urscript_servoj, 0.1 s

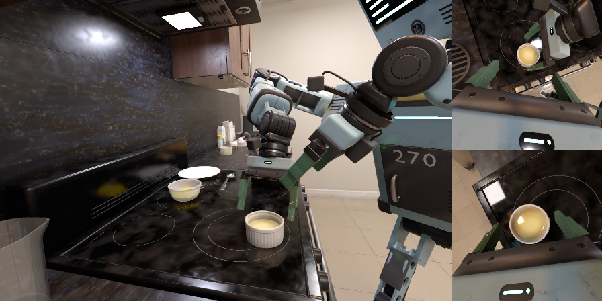R joints -34 139 47 116 -97 41 46, 530 -172 72, 42 24 -88, 50 -86 0, 109. L joints 103 17 -62 95 -97 75 -1, 515 -70 184, 15 -63 -76, -97 -25 1, 110. Torso joints 437. Camera 831 194 304, -48 -86 -19, -86 50 -5
servoj([-0.5854, 2.4277, 0.8282, 2.0254, -1.6987, 0.7103, 0.8102]) # right
rq_move(1) # right
servoj([1.7983, 0.2882, -1.0836, 1.6568, -1.6924, 1.3081, -0.0201]) # left
rq_move(1) # left
set_torso([0.437])

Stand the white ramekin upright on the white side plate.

servoj([-0.7025, 2.4363, 0.8861, 2.0072, -1.8331, 0.7574, 0.9544]) # right
servoj([1.7971, 0.2889, -1.0837, 1.6578, -1.6925, 1.3074, -0.0201]) # left
